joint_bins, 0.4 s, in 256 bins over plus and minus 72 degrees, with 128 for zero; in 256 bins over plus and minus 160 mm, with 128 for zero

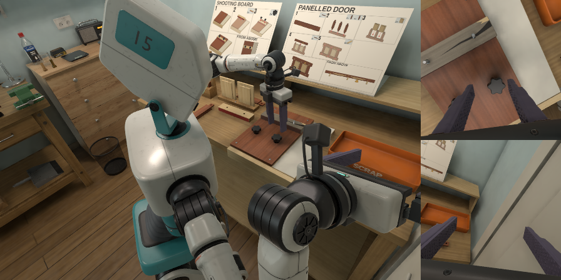R joints 7 80 67 125 -86 90 4, 374 -406 1238, 95 13 -29, 22 -92 33, 128. L joints 104 27 -83 91 -78 97 72, 475 80 964, 5 -9 -99, 9 -99 10, 64. Torso joints 253. Base. Camera 31 -559 1562, 19 74 -65, 93 -35 -13

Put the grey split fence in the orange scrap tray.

128 128 128 128 128 128 128 255 113 159 143 142 125 106 59 128 128 128 128 128
